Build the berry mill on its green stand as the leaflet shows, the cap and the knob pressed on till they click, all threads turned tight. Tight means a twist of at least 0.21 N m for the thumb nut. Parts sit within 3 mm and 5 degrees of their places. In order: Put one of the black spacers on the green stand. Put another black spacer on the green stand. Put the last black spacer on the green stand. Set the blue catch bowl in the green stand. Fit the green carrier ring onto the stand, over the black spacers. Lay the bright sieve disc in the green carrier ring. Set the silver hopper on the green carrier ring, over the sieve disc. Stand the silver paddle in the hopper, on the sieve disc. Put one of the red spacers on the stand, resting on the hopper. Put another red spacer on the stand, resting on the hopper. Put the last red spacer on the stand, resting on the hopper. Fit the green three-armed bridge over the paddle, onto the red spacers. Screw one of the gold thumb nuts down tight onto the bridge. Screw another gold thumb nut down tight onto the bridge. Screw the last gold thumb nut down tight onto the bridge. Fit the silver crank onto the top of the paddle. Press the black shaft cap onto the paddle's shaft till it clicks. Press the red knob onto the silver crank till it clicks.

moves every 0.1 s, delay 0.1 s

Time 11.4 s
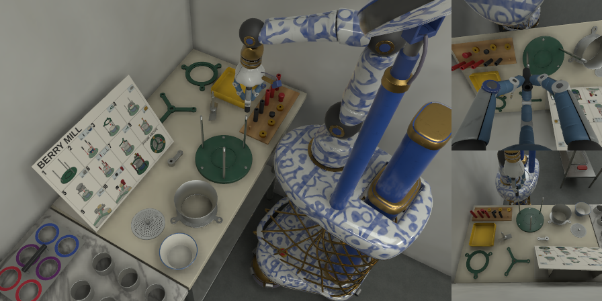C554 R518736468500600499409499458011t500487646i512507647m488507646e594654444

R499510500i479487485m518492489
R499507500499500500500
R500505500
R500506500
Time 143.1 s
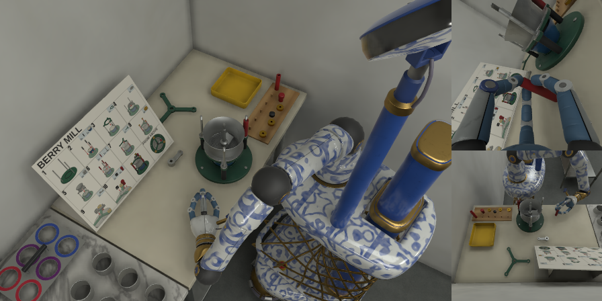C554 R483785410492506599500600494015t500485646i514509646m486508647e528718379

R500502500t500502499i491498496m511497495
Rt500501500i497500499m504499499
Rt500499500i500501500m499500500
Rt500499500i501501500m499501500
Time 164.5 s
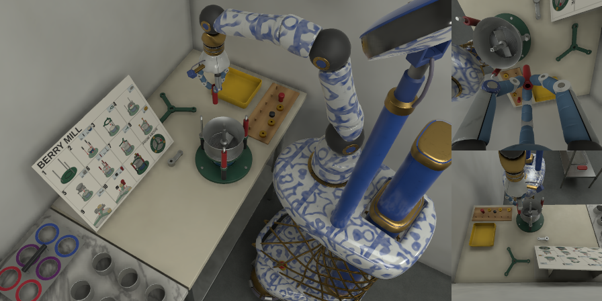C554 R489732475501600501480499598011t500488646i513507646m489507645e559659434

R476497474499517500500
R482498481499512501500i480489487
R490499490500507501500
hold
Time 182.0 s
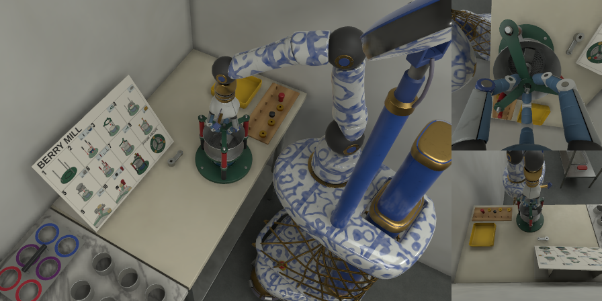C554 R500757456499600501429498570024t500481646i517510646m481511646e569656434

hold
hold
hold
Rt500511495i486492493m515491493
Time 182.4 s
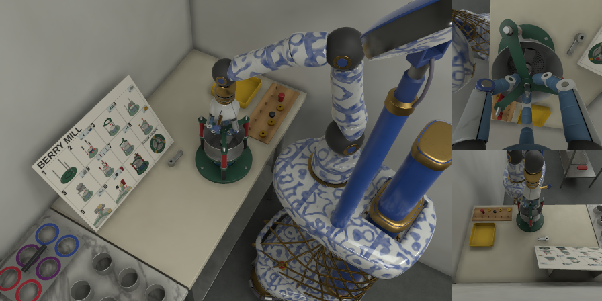C554 R500759456499600501429498570025t500480646i518510646m481511646e569656434

R501502500t500504499i495497498m505497498
Rt500499500i501500500m499500500
Rt500499500i501501500m499500500
Rt500498500i501501500m499500500
Rt500498500i501501500m498501500
Rt500494500i505503500m495502500
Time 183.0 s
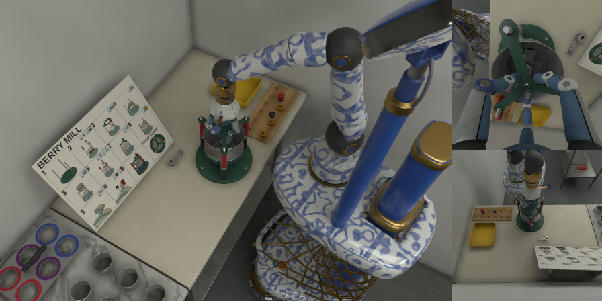C554 R500759456499600501429499570029t500478646i519511646m479513646e568656434

Rt500493500i506504500m493503500
Rt500494500m496502500
hold
hold
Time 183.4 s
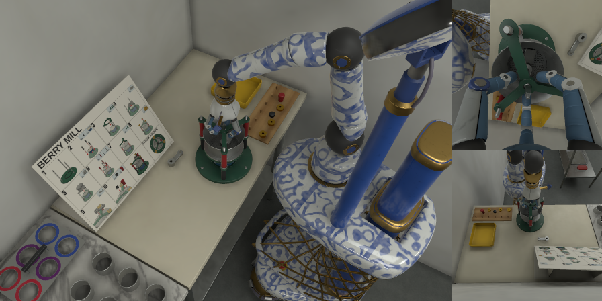C554 R500759456499600501429499570043t500471646i525515646m474515646e568656434

hold
R500489501t500501500i499499500m502499500
R501478501500498500500t500503499i496497499m505497499
R505470504500490501500t500501500i499499500m501499500
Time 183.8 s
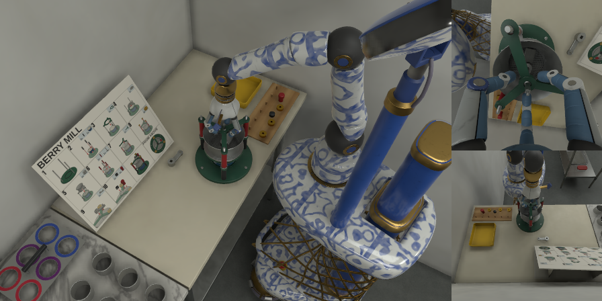C554 R500755457499600501428499570041t500472646i524514646m476514646e571656435

R511469508500482500500t500504499i495497498m505497498
R516478512500473499500t500500501i501501501m499501501
R519490515500467499500t500499501
R521498516500465499500
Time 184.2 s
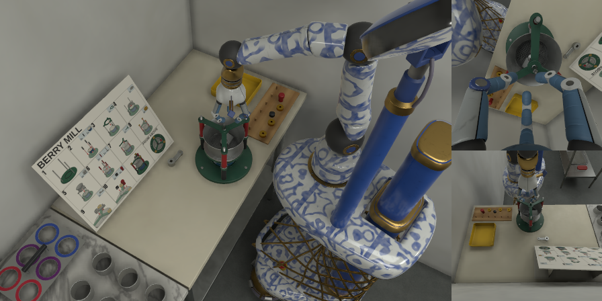C554 R506745461499600501408499539038t500473646i523513646m477514646e580654437

R522500516501464499500
R522500515501464499500
R521500515500464499500
R520500516500464499500
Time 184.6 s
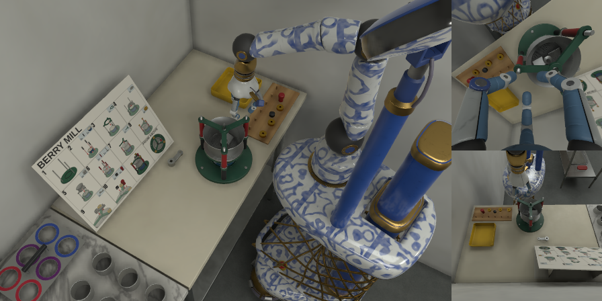C554 R517745468499600500402499480040t500472647i524514647m476514647e587654438

R521500516500464499500e516500507
R521500516501464500500
R521501515501464500500
R521501515500464499500
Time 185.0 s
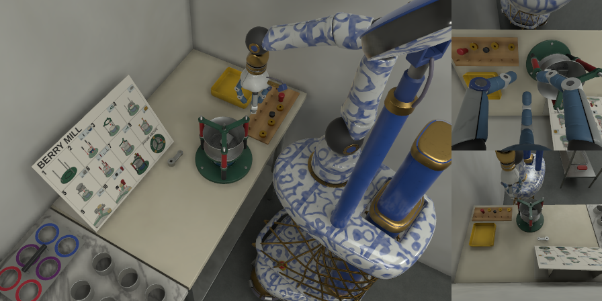C554 R525745474499600501422499438040t500472647i524514647m476514647e595654441

R521504515500464499500
R521513516500465500500
R520525515501467500500
R513538510501475499500
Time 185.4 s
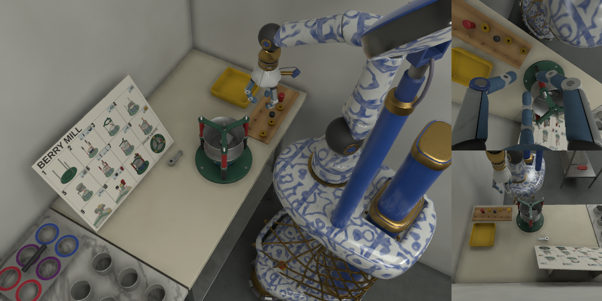C554 R534751481499600500462499407040t500472647i524514647m476514647e598655443

R507548505501485499500
R502552502500494500500
R501552501
R499548501
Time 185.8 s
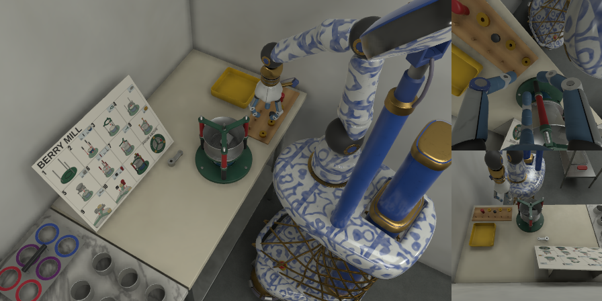C554 R536775482501600499476499403040t500472647i524514647m476514647e577655439

R500544501502501501500
R500536501
R500525501
R500514500
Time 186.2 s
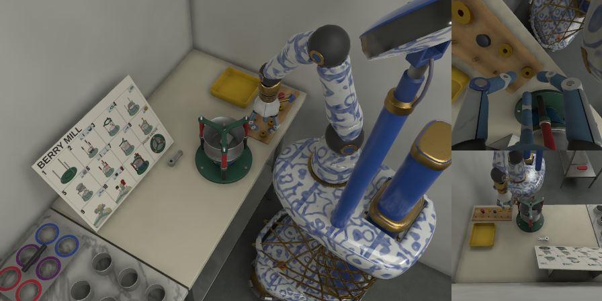C554 R536788482500600500475500403040t500472647i524514647m476514647e559659440

hold
hold
R500499500500500500500
hold
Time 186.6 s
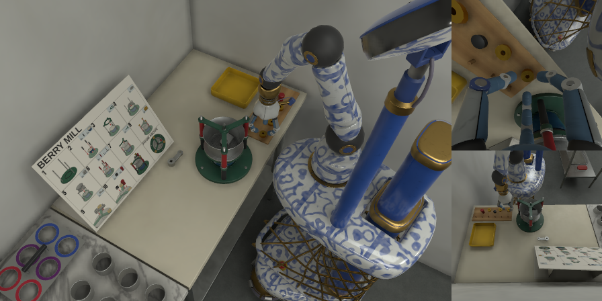C554 R536789482500600500475500403040t500472647i524514647m476514647e558660440

R500501500
R500508499
R499515498
R499517499
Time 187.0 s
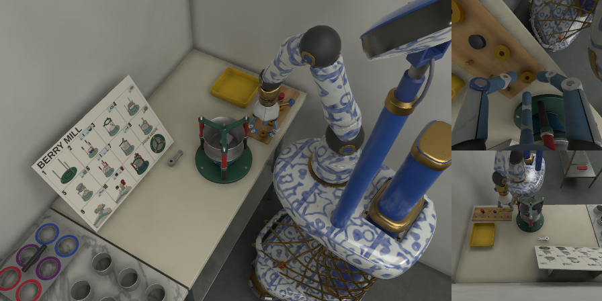C554 R536794482500600500475500403040t500472647i524514647m476514647e555661442

R499515500e485508505
R500509500e490505502
Re497501501
hold
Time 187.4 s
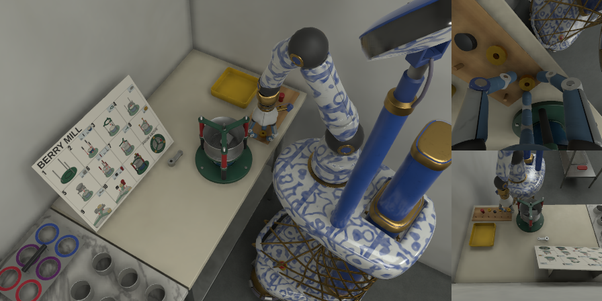C554 R536797482500600500475500403040t500472647i524514647m476514647e550664444

Rt500503500i497498500m503498500
Rt500506500i495497500m505497500
hold
Rt500506500i495497500m505497500
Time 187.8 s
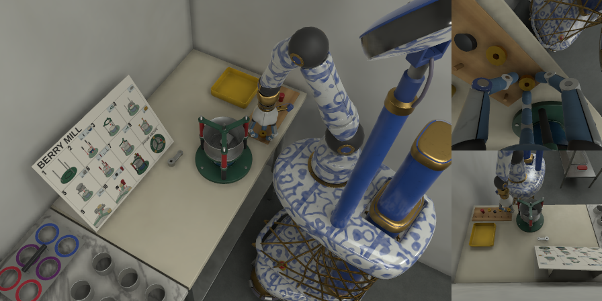C554 R536797482500600500475500403031t500477647i520512647m480512647e550663444

Rt500505500i495497500m505497500
Rt500505500i495497500m505497500
Rt500501500i499500500m505497500
Rt500504498i495497497m505497497
Rt500509496i488493494m511493494
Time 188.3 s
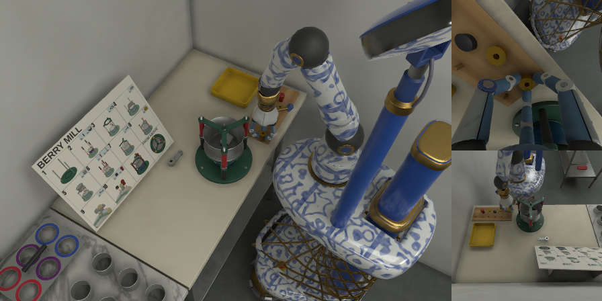C554 R536797482500600500475500403024t500480647i518510648m483510648e551663444

Rt500511495i487492493m512493493
hold
hold
R499488499500499500500
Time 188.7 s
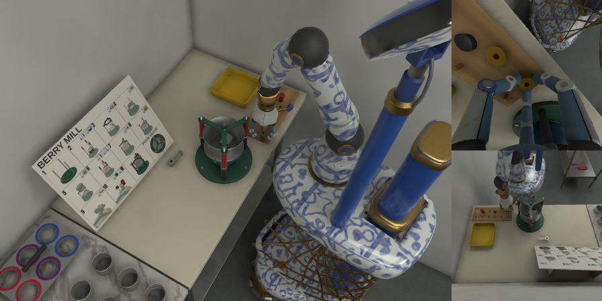C554 R536797482500600500475500403021t500481647i517510647m484509647e550663444

R498475499500498500500
R498463497500496500500
R497456497500494500500t500511495i486491493m514492493
R496449496500492499500t500513494i484490491m515491491
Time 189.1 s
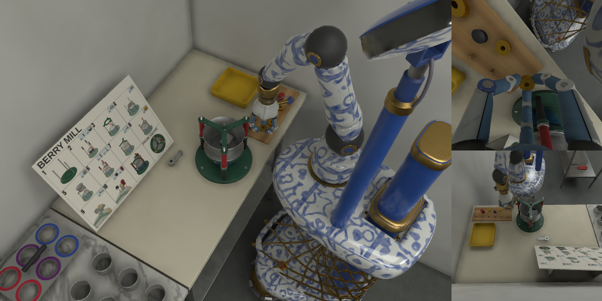C554 R534780481499600500482500402021t500481647i517509647m484509647e566657438

R496447496499492499500i483490491m516491491
R496445497499492499500
R496445497500491499500
R493445495500488499500e544504517
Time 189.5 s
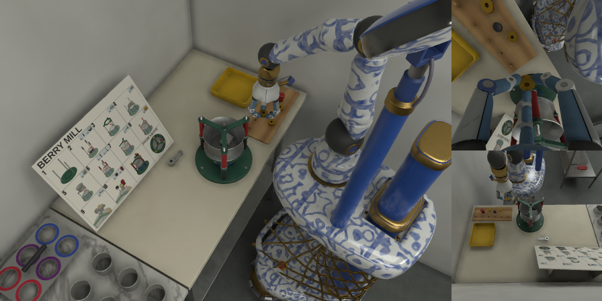C554 R533759479500600500493500400021t500481646i517509647m485509646e593654443

R489450492500483499500
R482467486499474500500
R476484480499467500500
R475495479500465499500
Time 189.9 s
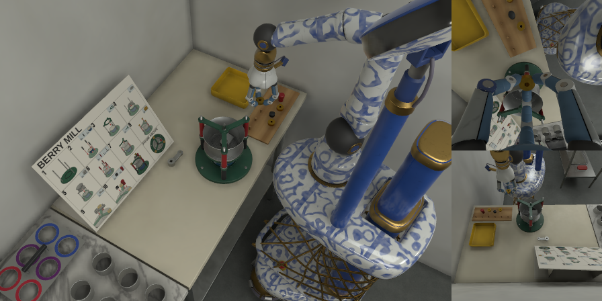C554 R526744474500600500529500404021t500481646i517509647m485509646e598655447

R478498482500468500500
R484499487499474501500
R490500492499481500500
R495500496500490500500
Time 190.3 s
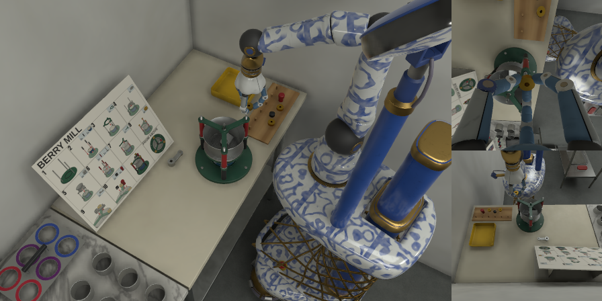C554 R518744468501600500563500422021t500481646i517509647m485509646e591655445

hold
hold
hold
R499505499
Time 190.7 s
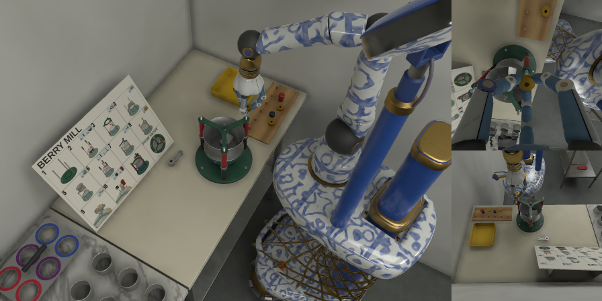C554 R518744468501600500565500424021t500481646i517509647m485509646e591655444

R499511498501500500500
R499512498
R499509499
R500508500
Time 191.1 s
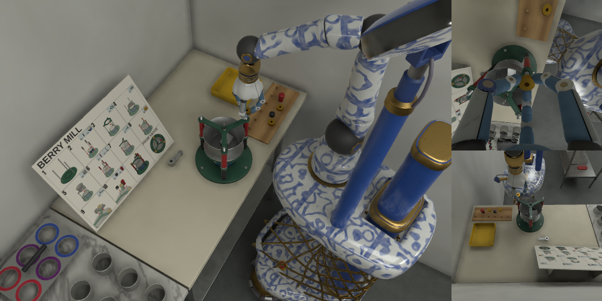C554 R517749467501600501565501424021t500481646i517509647m485509646e588654443

R500508500
R500508500
R500507500
hold
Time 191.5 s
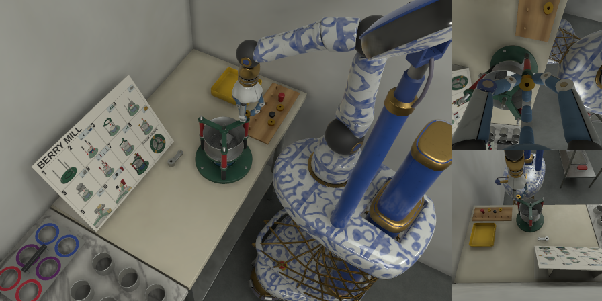C554 R517752467501600501565500424021t500481646i517509647m485509646e586654442

R500501500
hold
hold
R500501500i484490491m514492492
R500503500
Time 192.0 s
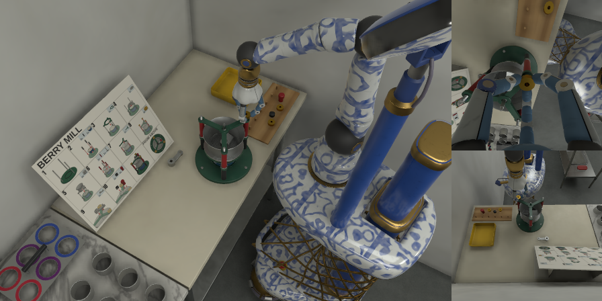C554 R517753467501600501565501424021t500481646i517509647m485509646e586654441

R500505500t501512494m513493493
R500505500500504500500i485491492
R500502500500522499500
R500501500500542499500
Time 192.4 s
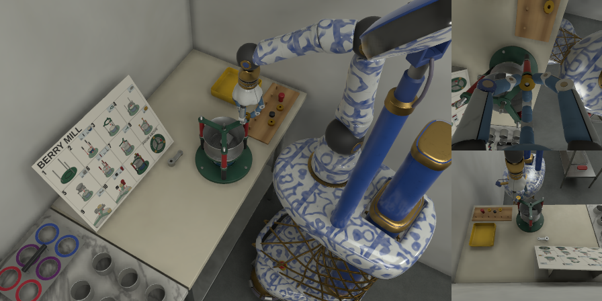C554 R518754467501600501561501420021t500482646i518509647m485509646e584654440

R500501501500551500500t501511495i485492492m511492494
R500501501500554500500t501511495
R500501501500553499500t501511495
R501501501500553499500t501511495
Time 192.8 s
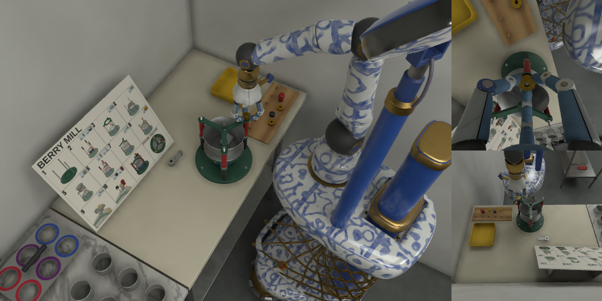C554 R517754468502600500482501402021t500481646i518509646m485509646e583654439

R501501501500554499500
R501501500500554500500
R501501500500554500500
R502501500499554500500
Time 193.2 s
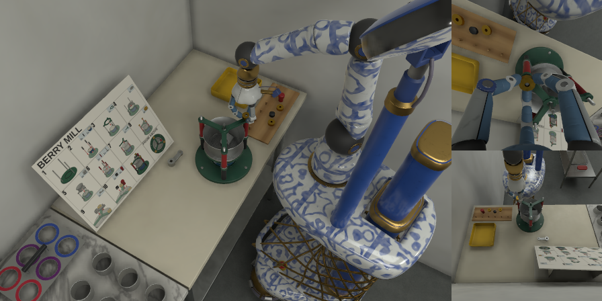C554 R518754468501600499417501444021t500481646i517509646m485509646e583654439

R502501500499553499500
R502501499500553499500
R502501499500554499500
R502501499500554500500
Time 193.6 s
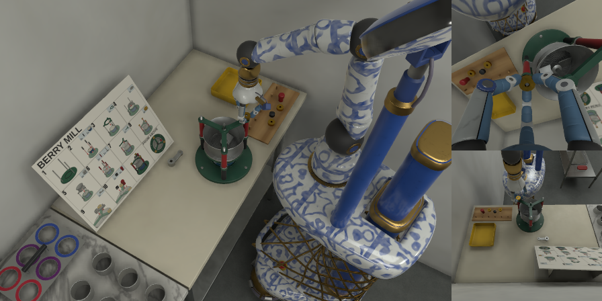C554 R518754468500600498402501518021t500482646i517509646m484509646e584654439

R502501499500553500500e504500504
R501501498499554500500
R501501498499554499500
R501501498499554499500
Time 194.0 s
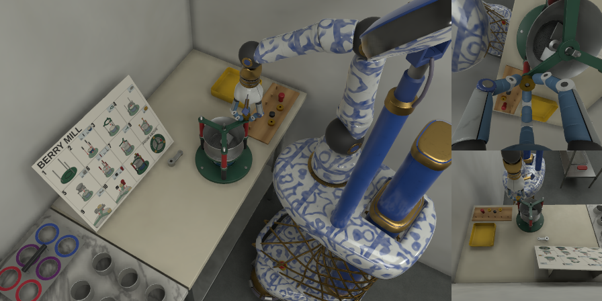C554 R518754468499600498444501583021t500482646i517510646m484509646e585654440

R501501498500553500500
R501501498500554500500
R500501498500554499500
R500501498500554499500
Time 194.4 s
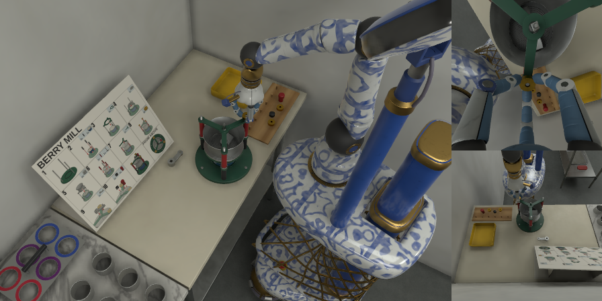C554 R518755467498600500519501598021t500482646i517510646m485509646e586654440

R500501498500553500500
R499501498500553500500
R499501499499553500500
R499501499499553500500t501510496i484492492
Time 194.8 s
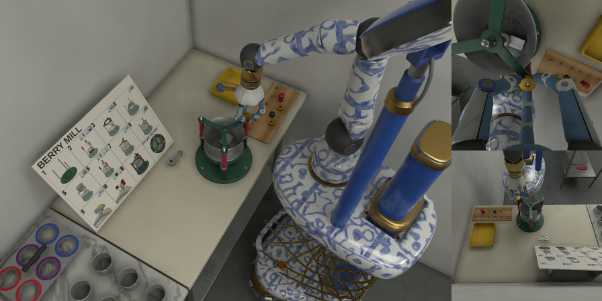C554 R518755467498600501576501565021t500482646i518510646m485510646e586654439

R499501499500554500500
R499501499500550499500t501508497i488494495m508494496
R499501499500532499500t500503499i496498499m503498499
R499501499500509500500t500499500i501500500m499500500
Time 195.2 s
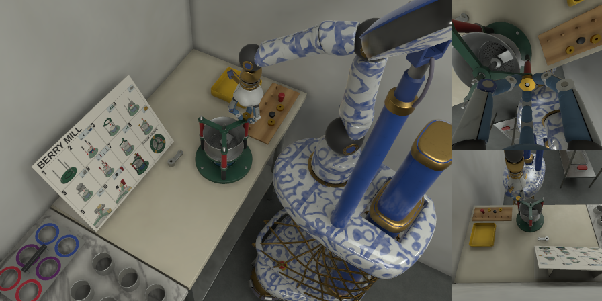C554 R518755467499600502600501498021t500482646i518510647m485509646e585654438

R500501500500481500500i501500500m499501500
R501500500500458500500t500498500i501501500m498501500e504501504
R501500501500447501500t500497500m498502500
R501499500500444501500t500495500i503501499m496503500
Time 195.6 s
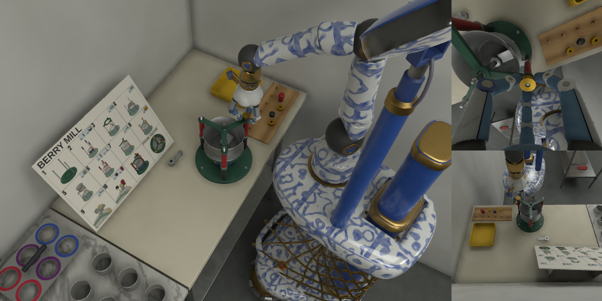C554 R518755467499600502594501533026t500480646i520512647m483511646e586654440

R500499500500444500500m495502500
R500500500500445500500t500497500i502501500
R500500501500446500500
R500499501500445501500
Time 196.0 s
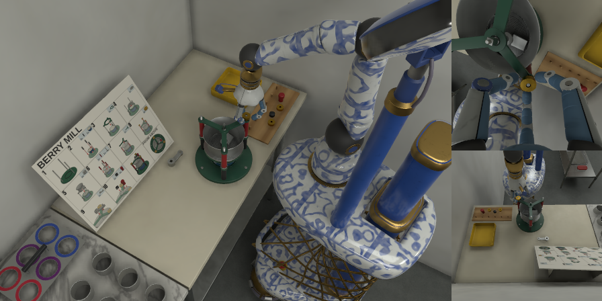C554 R518755467498600500531501595035t500475646i523512647m478513646e586654440

R500499501500444501500
R500500500500445500500
R500500500500445500500
R500499500500445500500
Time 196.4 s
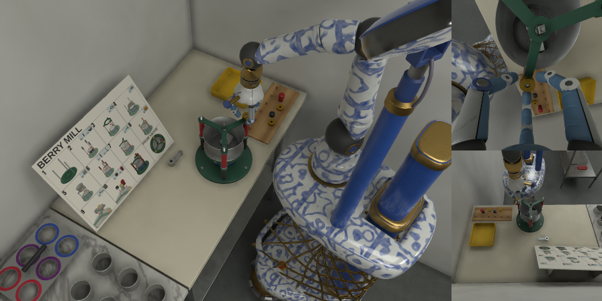C554 R518755467499600498451501587035t500475646i523513647m478513646e586654440

R500499501500445500500
R500500501500445500500
R500501500500445500500
R500500500500445501500
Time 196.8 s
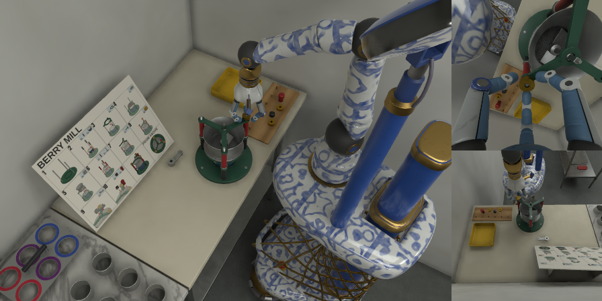C554 R518754467500600498406501534035t500475646i523513647m478513646e584654439

R500500500500444501500
R500500500500445500500
R500500500500445500500
R500500500500445500500
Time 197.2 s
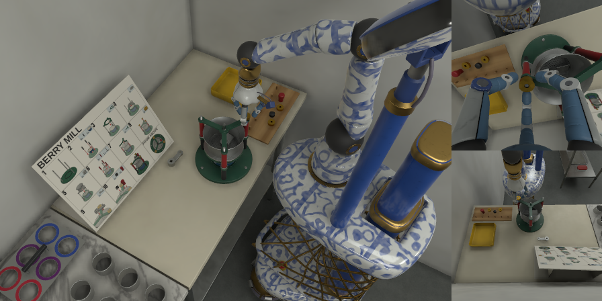C554 R518755467502600498416501446035t500475646i523513647m478513646e583654439

R500499500500445501500e502500504
R499499500500445501500
R500500500500445501500
R500500501501445500500t500502500i497499500m502499500
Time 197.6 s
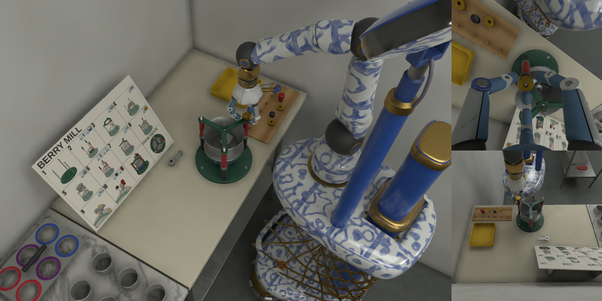C554 R518754467502600499472500404035t500475646i523513647m478513646e584654440

R500500500501445500500t500504500i495498500m504498500
R500500499500445501500t500504500i495498500
R500500500500445501500t500504500i495497500m504498500
R500500500500449501500t500499500i495497500m504498500
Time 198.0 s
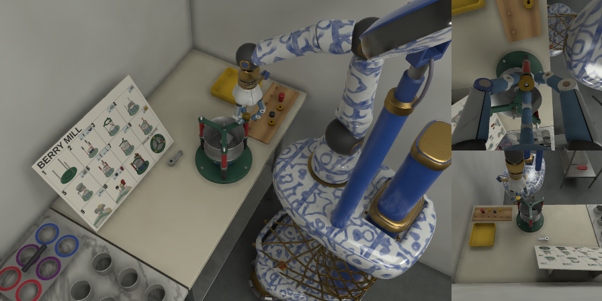C554 R518754467501600502560501420026t500478647i518510647m482511646e585654441

R500500500500467500500t500499500i495497500m504498500
R500500500t500502499i496498498m502498499
Rt500508498i492494495m507496496
Rt500511496i487491492m512493493
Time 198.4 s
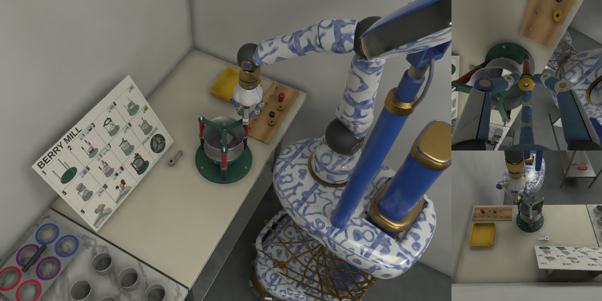C554 R518754467501600502580500440024t500479646i516511647m483510647e585654441

R499500500500504500500t500511496i486491492m513493493
R500500500500522500500t500506497i491493495m508495496
R500500500500543500500m507495496
R500499501500553500500t500507497i489493494m508494496
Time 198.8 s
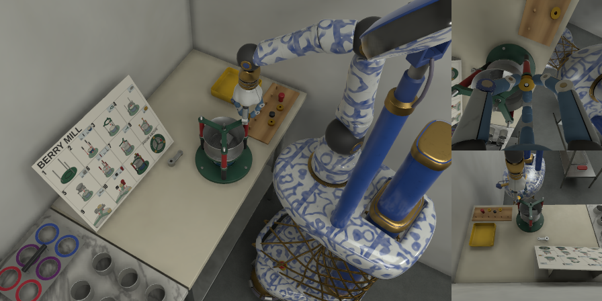C554 R518755467501600502557501418022t500480646i515510647m485510646e585654440

R500499501500555499500t500509497i488492494m510493495
R500500501500555499500t500510496i487492493m511492494
R500500500500555500500
R501499500500556500500
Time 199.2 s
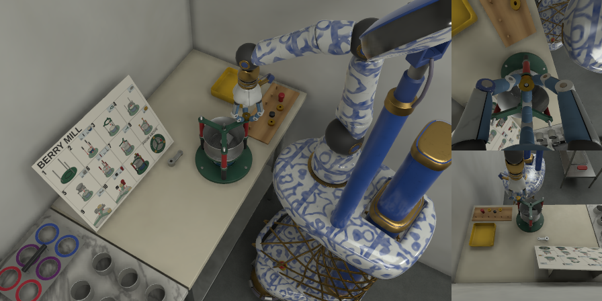C554 R518755467502600501489501401021t500481646i515510647m484510646e584654439

R501499500500555499500
R501500500499555499500
R501499500499555500500
R501499500500556500500
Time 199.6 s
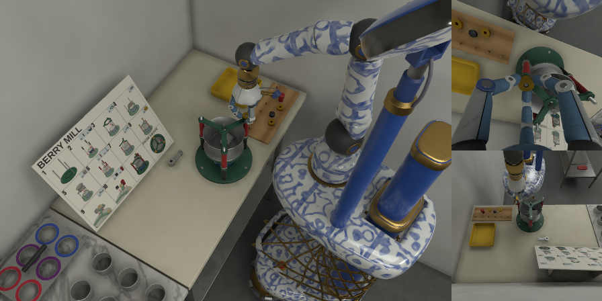C554 R518755467501600498415500448021t500481646i514511646m484510646e583654439

R501500499500556499500
R501499499500555499500
R501499499500555500500e505500504
R502499499500555500500
